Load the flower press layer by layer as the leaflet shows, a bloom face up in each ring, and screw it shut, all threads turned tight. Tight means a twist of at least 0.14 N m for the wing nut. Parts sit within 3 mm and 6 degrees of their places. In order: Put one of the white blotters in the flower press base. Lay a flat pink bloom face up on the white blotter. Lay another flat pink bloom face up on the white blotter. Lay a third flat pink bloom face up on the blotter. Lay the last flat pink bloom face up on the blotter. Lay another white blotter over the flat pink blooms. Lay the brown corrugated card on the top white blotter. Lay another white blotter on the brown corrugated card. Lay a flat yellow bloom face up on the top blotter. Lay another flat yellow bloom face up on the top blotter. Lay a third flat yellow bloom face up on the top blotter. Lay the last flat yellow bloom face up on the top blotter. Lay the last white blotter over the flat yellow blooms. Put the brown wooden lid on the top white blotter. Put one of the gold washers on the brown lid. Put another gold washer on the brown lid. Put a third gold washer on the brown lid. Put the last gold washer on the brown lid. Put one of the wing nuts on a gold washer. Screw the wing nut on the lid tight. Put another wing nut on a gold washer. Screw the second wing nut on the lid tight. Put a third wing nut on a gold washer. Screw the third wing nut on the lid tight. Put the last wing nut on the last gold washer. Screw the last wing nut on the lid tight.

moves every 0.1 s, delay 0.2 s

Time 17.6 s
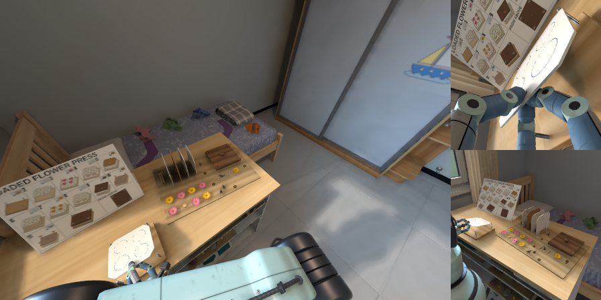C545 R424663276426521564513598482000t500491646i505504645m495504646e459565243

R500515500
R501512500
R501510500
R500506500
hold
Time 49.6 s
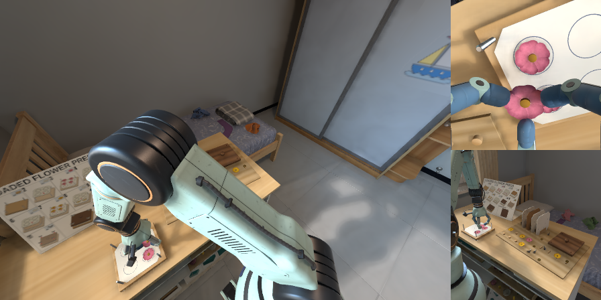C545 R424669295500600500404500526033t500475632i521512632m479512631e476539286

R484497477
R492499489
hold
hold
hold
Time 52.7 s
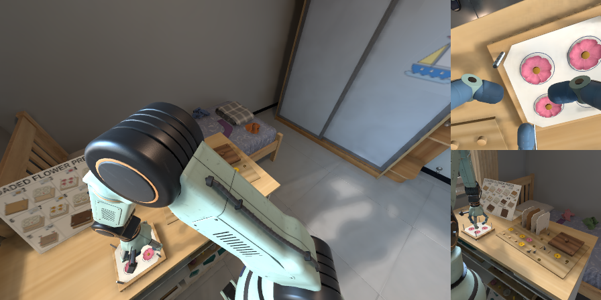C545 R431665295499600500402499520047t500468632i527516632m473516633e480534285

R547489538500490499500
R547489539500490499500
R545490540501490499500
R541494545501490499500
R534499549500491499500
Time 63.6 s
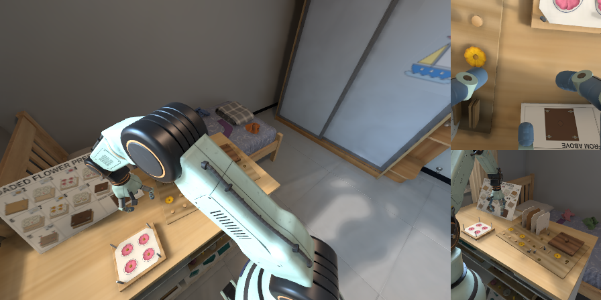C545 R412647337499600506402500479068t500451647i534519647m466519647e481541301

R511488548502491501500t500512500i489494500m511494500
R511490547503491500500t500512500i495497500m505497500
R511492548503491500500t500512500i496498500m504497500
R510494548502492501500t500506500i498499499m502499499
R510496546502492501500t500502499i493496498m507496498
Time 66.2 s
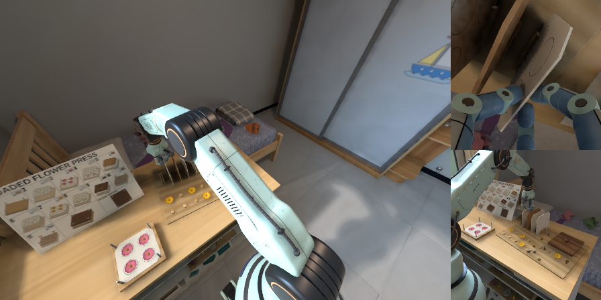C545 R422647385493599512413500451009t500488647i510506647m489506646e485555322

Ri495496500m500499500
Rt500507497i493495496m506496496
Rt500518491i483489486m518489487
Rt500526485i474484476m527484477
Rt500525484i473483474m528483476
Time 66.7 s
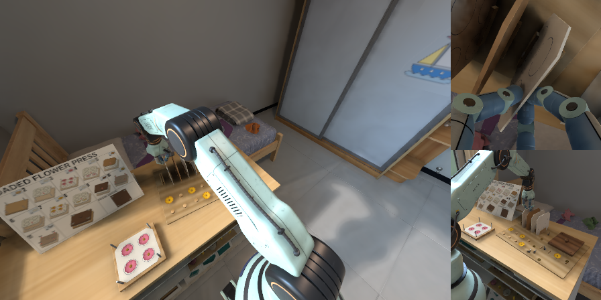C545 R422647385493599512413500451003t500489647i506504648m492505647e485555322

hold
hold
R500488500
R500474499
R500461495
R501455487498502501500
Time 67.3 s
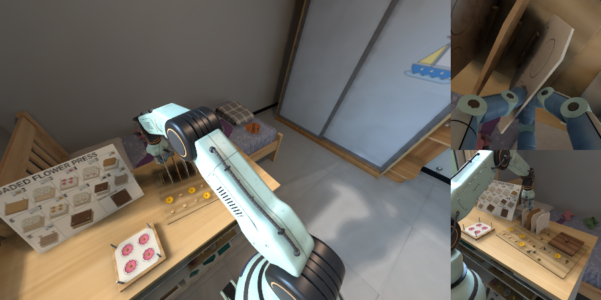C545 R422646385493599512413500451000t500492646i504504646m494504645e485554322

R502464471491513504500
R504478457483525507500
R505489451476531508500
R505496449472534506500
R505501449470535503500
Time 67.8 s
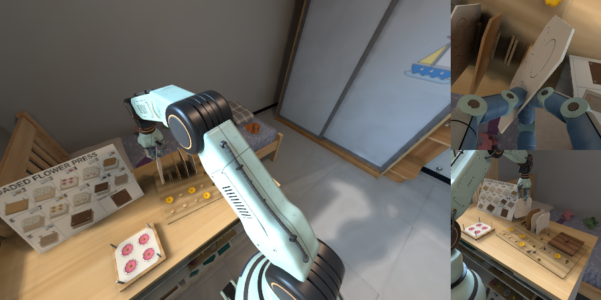C545 R423627373488599501405489469000t500492646i504504646m494504645e491542315

R505503449468535500500
R505506451467534497500
R505509453467532495500
R504511454466531493500
R504512455465531490500
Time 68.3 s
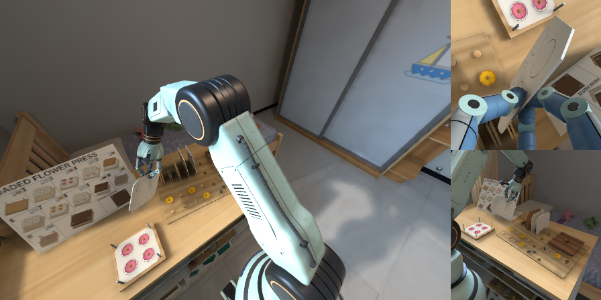C545 R425627344472588461409489541000t500492646i504504646m494504645e497535313

R505514457465529488500
R505516457465528486500
R504519459465527484500
R504521462465525482500
R504527467465525481500
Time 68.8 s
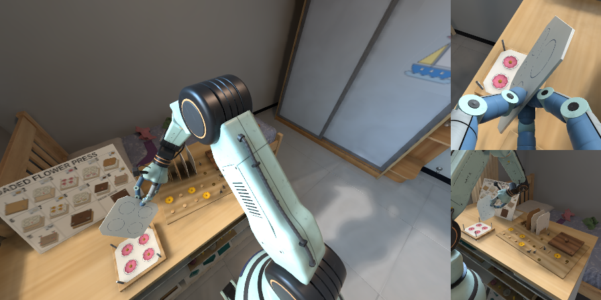C545 R427633318456560434448543574000t500492646i504504646m494504645e498536314

R503533474466524480500
R503535482469522481500
R503533489473520483500
R502527494479517486500
R501519498486512490500
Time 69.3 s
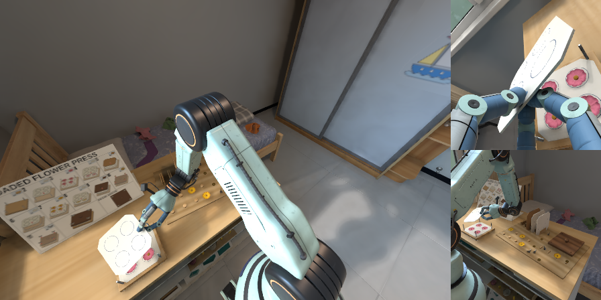C545 R428647302439534428503591541000t500492646i504504646m494504645e491548321

R501510500494506495500
hold
R500500500500500500500
hold
R500501499
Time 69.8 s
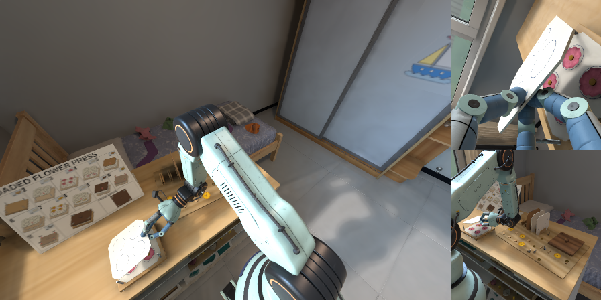C545 R428656300431528433523596516000t500492646i504504646m494504645e488556326

R500506499500501500500
R501513500
R501517500500501500500
R500519500
R500520500
R500519500
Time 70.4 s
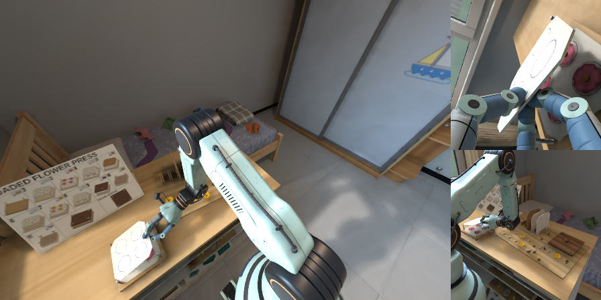C545 R428661300430528434523596516000t500492646i504504646m494504645e487560327

R500517500
R500515500
R500511500
R500509500
R500505500
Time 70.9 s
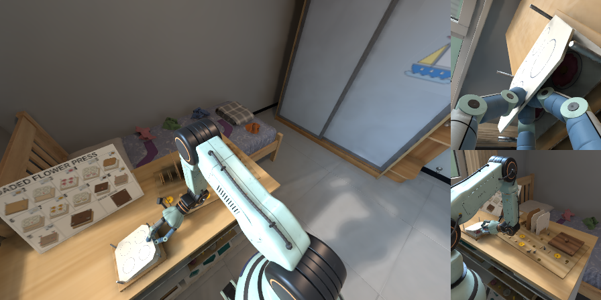C545 R428671300430528434523596516000t500492646i504504646m494504645e484569330

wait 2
Rt500518489i479487483m521487484
Rt500507497i492495495m508495495
Rt500499500i501500500m499500500
Rt500497500i502501500m497501500
Rt500495500i504502500m496502500
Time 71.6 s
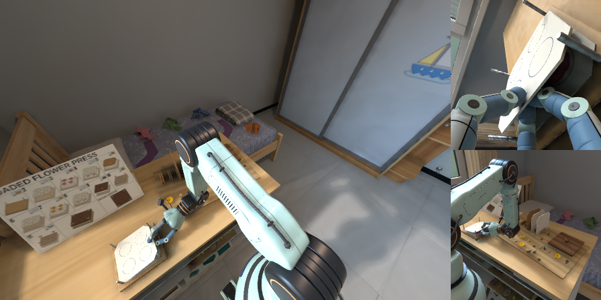C545 R428673300430528434523596516000t500491646i505505646m494505646e484571331

Rt500494500i506502500m496501500
Rm496501501
Rt500498500i504501500
R501501500
R506502504m499500500
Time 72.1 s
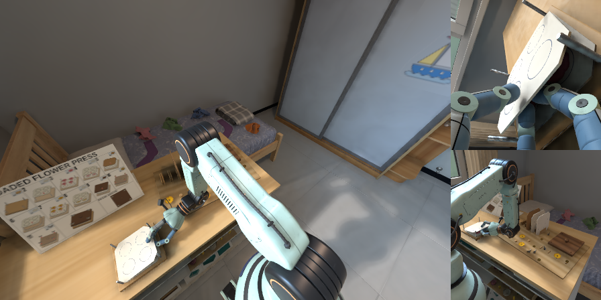C545 R428673300430528434523596516013t500484646i511508646m489507646e484571331

R510504507i501500500m499500500
R510505507
R507504505
R505503503
R505503503
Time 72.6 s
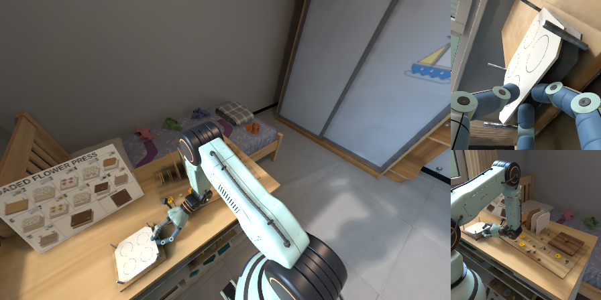C545 R432675303430528434523596516015t500484646i513508646m487508647e486572333

R506498504
R507492505
R505486504
R504483503
R502488501
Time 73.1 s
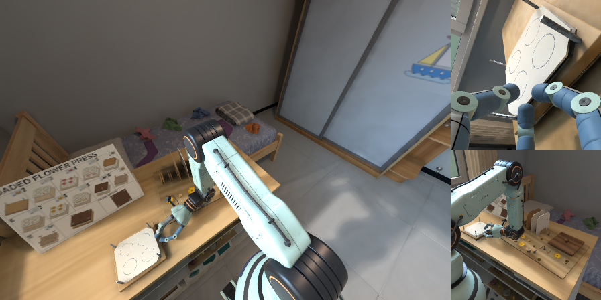C545 R435672305430528434523596516015t500484646i513508646m487508647e489570334

hold
hold
hold
R500488502t500493500i507503500m493504500
R500476506502499501500
R500472517509494505500
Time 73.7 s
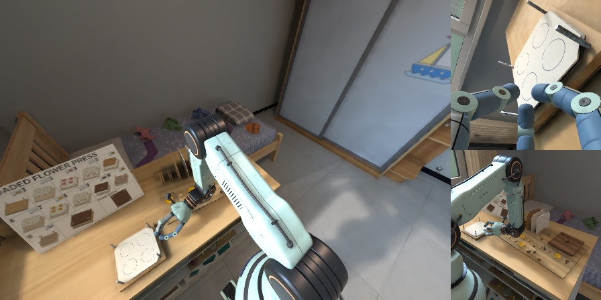C545 R436669305430528434523596516015t500484646i513508646m487508647e490567334

R499474528518489509500
R497478535527483514500i501501500
R497482537533478517500
R497485537535475517500
R497485536535474516500
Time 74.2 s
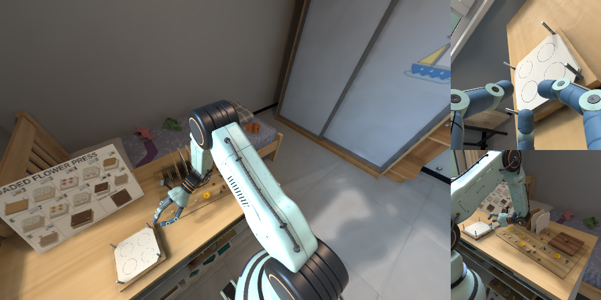C545 R435656317437537432506590543030t500477646i520511646m480512647e496554331

R497484536535473515500
R498485536535472513500
R498484538535470512500
R497485537533470510500
R497486539532469509500
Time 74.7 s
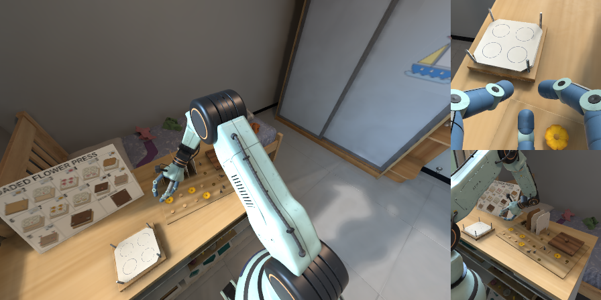C545 R435648337455565439451539578030t500477646i520511646m480512647e498546326

R497487540533467507500
R497489540531466505500
R497490542531464502500
R498493543530464500500
R497495544528463498500
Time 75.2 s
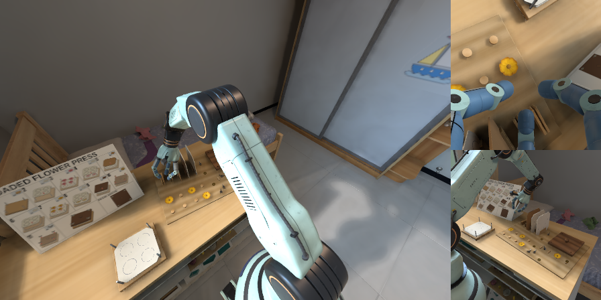C545 R434641360473590466409488539030t500477646i520511646m480512647e498543323

R497498542526464495500
R498500539523468493500
R498501530517475494500
R499502520512483495500
R500502510506491497500
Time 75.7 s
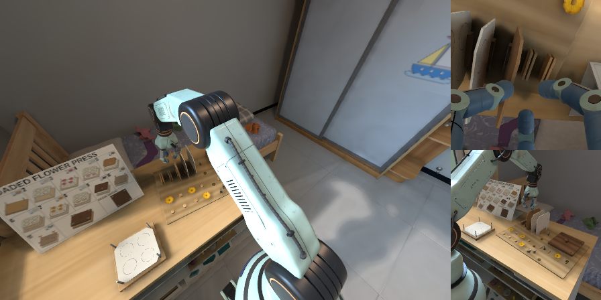C545 R433638387490599505408493461030t500477646i520511646m480512647e493548323

R500501503
hold
hold
hold
hold
R498509499501501500500t500505500i496498500m504497500
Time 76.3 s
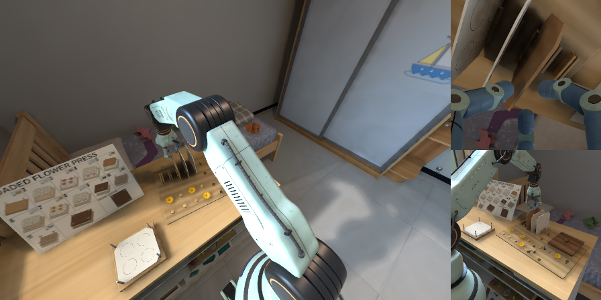C545 R433639391493599512413500450030t500477646i520511646m480512647e492549323

R497518499
R498521499500501500500t500505500i496498500m504497500
R499517499t500502499i498499499m503499499
R500509499t500507497i491495496m509495496
R500503500t500502499i498499499m503499499
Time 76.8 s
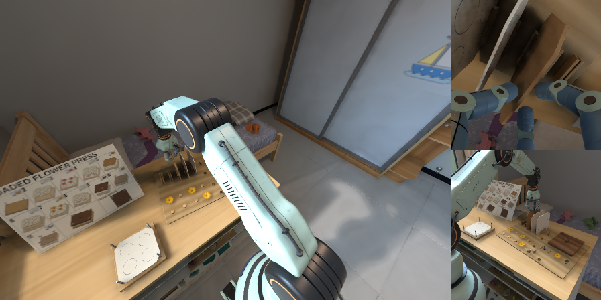C545 R432646391493599512412500452020t500482646i516509646m484509647e491551324

Rt500504498i494497497m506497497
Rt500500502i500500502m500500502
hold
Rt500501502m500500502
Rt500504501i498498501m503498501
Rt500505500i497498500m504498500
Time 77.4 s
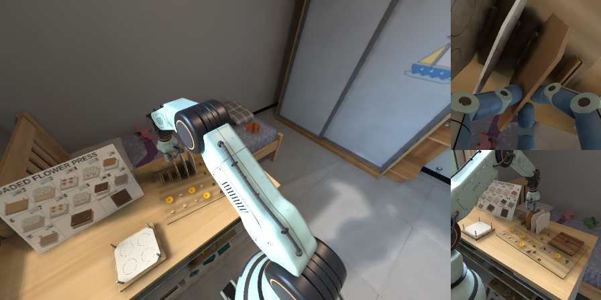C545 R432647391493599512412500452010t500486646i512507646m489506646e490552324

Rt500501500i496498500m502499500
Ri495497500m499500499
hold
Rt500500499i495496499
Rt500508496i492495495m508495496
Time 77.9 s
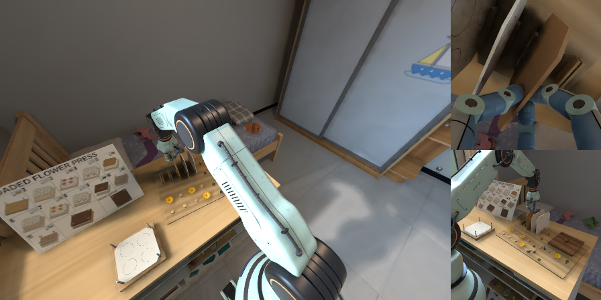C545 R432647391493599512412500452007t500488647i509506647m491506647e490552324

Rt500518491i482489486m520488488
Rt500526484i474484476m528484478
Rt500525484i473483475m526484478
Rm526484477
Ri474482476
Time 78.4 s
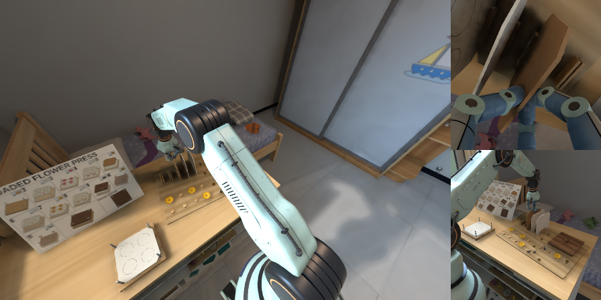C545 R432647391493599512412500452000t500490646i505504646m494505645e490552324

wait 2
R500488500
R500474497499501500500
R500465485495508503500
R499463472489517507500
R499467459482527509500
R499473449475534510500
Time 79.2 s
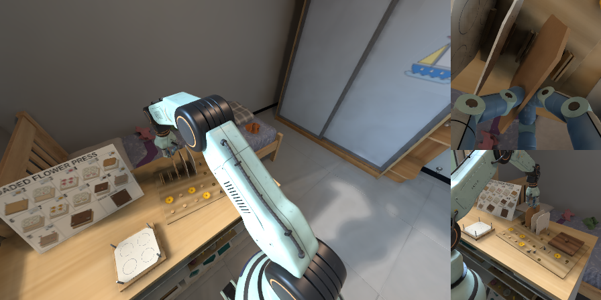C545 R432638388492599510410497457000t500491646i505504646m495505645e492547321

R499483444471536508500
R499492443468536504500
R498502443465535500500
R498510445463533498500
R499515448462531495500
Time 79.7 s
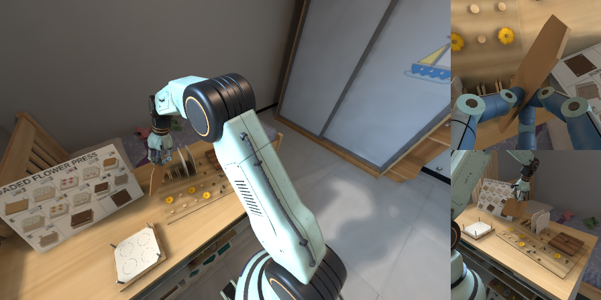C545 R430626359473593476405478522000t500491646i505504646m495505645e500534315

R499517449461530491500i475481476
R499518450461529489500
R499517451462527487500
R499518452462525485500
R499520454462524484500
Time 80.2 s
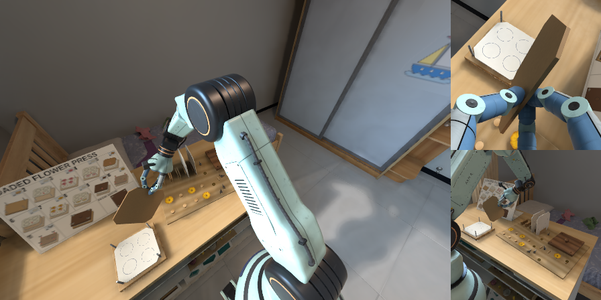C545 R429632329457567439436525573000t500490646i505504646m495505644e500536316

R499526459462523482500
R500532466462522480500
R501537475464522480500
R501537485469520482500
R501532492476516485500
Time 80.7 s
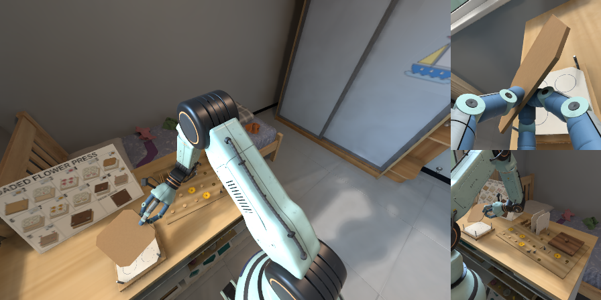C545 R428645305442534426486586550000t500490646i505504646m495505644e492547322

R501523497484511490500
R501511499492506495500
hold
hold
hold
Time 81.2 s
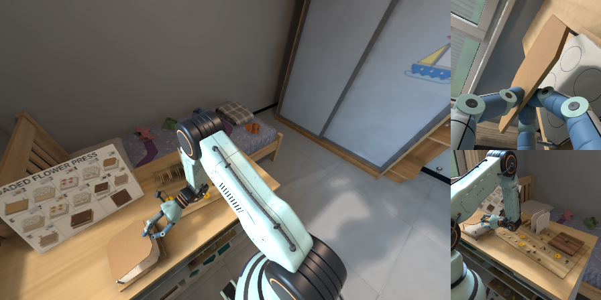C545 R428658301430520432517598512000t500490646i505504646m495505644e487562329

R501507499500501500500
R502513498500503500500
R501518499
R500519500t499524484i476480476
R500519500
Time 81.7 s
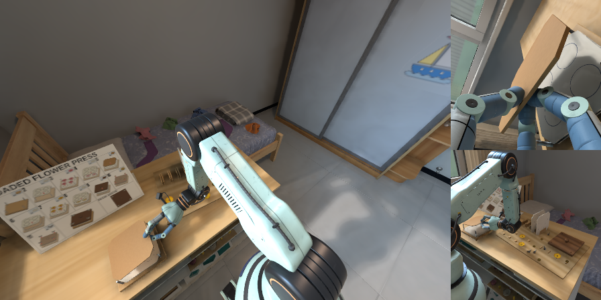C545 R429662301428520434517598511000t500490646i505504646m495505644e486566330

R500516500
R500512500
R500509500
R501506500
hold
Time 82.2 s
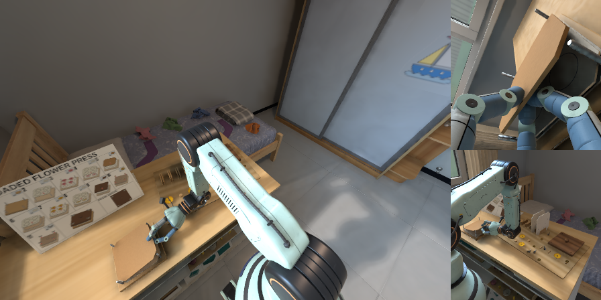C545 R429670301428520433517598511000t500490646i505504646m495504644e484573332

R500500500
hold
Rt499519489i480485484m520487485
Rt500507497i493494496m507495496
Rt500499500i501500500m499500500
Rt500497500i503501500m498501500
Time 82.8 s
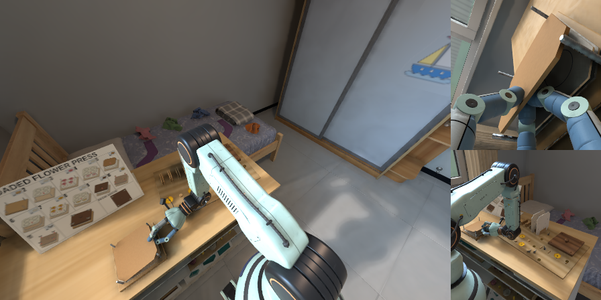C545 R429672301428520434517598511000t500490646i505504646m495505645e484574332

Rt500497499i503502499m497502499
Rt500498499
Ri502501500
hold
R501500500
R505503503t500501500
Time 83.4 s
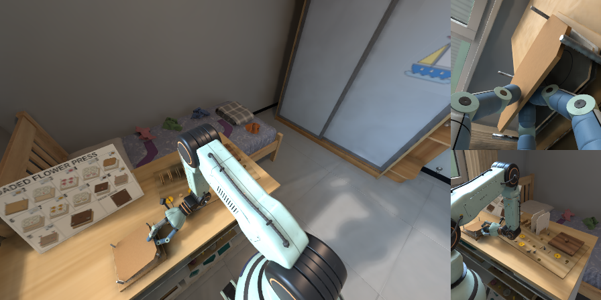C545 R429672301428520434517598512009t500486646i509506646m491507644e484574332

R509506507
R510506507
R508504505t500499500i502501500m499500501
R506504504t500499500
R505504503
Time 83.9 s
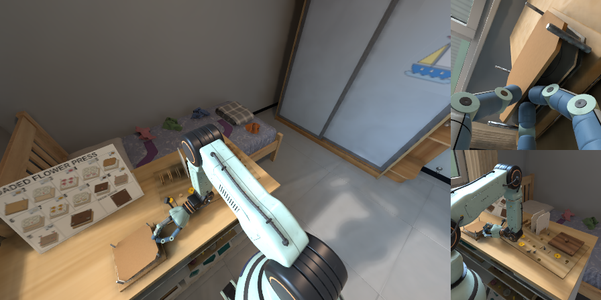C545 R432674303428520434517598511009t500486646i510507646m491507644e486576335

R505498504i501500500
R506490505i502500500m499500500
R506484504t500499501m498500501
R504482502
R502488501m498501501
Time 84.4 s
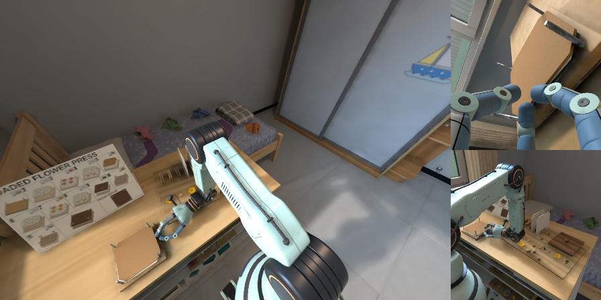C545 R435672306428521434517598512012t500485646i512507646m489507645e489575336

Ri501500501
hold
hold
R500488502t500493500i506504500m493504500
R500476507501499501500
R501473519509495505500
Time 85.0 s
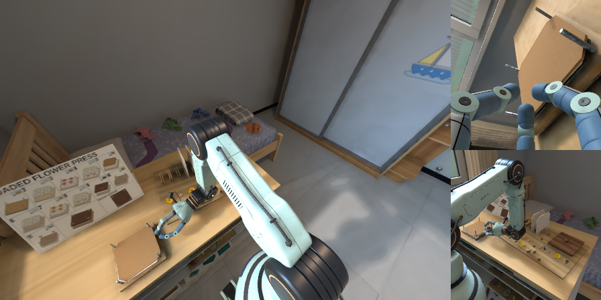C545 R436668306428521434517598512015t500484647i514508647m487508646e491570336

R502476532519490509500
R502481539529485513500
R501486540535481516500
R501487540538478517500
R502488541538476516500
